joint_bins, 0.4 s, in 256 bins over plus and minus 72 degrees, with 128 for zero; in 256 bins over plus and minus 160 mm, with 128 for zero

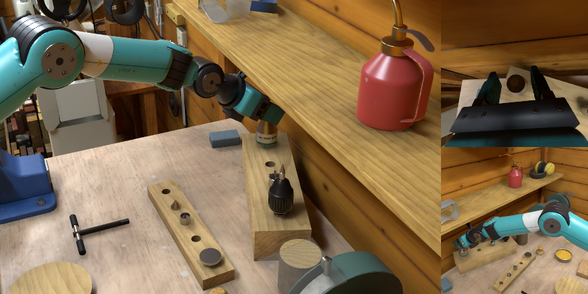R joints -18 60 60 10 6 7, 961 94 159, 81 9 -59, 10 -99 0, 56. Torso joints 734. Camera 498 -794 703, 31 78 -54, 93 -38 -2

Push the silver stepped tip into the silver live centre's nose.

127 120 143 129 122 130 151 128
